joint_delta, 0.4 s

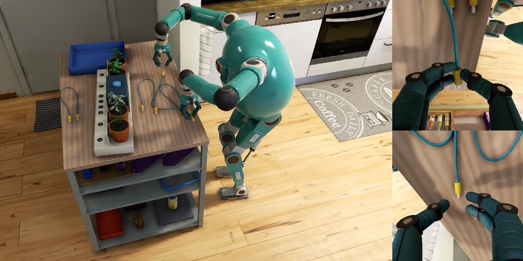R joints 82 68 -53 113 85 -100 76, 460 -233 84, 0 -8 -100, 97 -23 2, 25, tips 0 -21 145, 12 21 147, -12 21 147. L joints 110 85 -90 133 -79 77 -98, 349 235 86, -10 0 -99, -97 -22 10, 5, tips 0 12 144, 12 -10 146, -12 -11 147. Torso joints 430. Base. Camera 523 1566 1293, -11 -71 -70, -99 13 2

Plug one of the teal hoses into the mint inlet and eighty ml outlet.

R482484486492472518489491t500506498i500495498m500494498 L500500500500500500500495t500470481i500524488m500526486 B500500500
